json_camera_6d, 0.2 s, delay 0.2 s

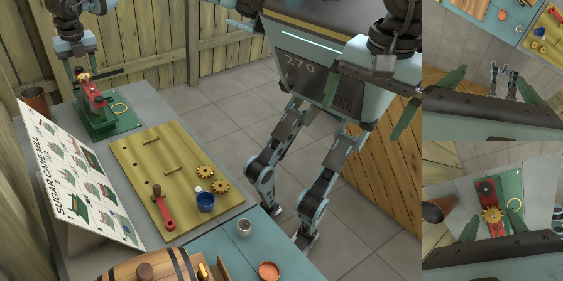R -391 -203 975, -2 74 67, 84 -35 42, 61. L 252 -42 539, -2 74 67, -73 -47 49, 110. Base. Camera 641, 2 -74 -67
{"right": {"position": [-0.391, -0.203, 0.975], "rotation": [-0.542, -0.574, 0.614, 0.840, -0.349, 0.416], "gripper": 0.061}, "left": {"position": [0.252, -0.042, 0.539], "rotation": [-0.682, 0.480, -0.552, -0.731, -0.473, 0.492], "gripper": 0.110}, "base": [0.000, 0.000, 0.000]}

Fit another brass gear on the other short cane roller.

{"right": {"position": [-0.350, -0.213, 0.925], "rotation": [-0.530, -0.578, 0.620, 0.848, -0.340, 0.407], "gripper": 0.061}, "left": {"position": [0.253, -0.042, 0.539], "rotation": [-0.682, 0.480, -0.552, -0.731, -0.473, 0.492], "gripper": 0.110}, "base": [0.000, 0.000, 0.000]}
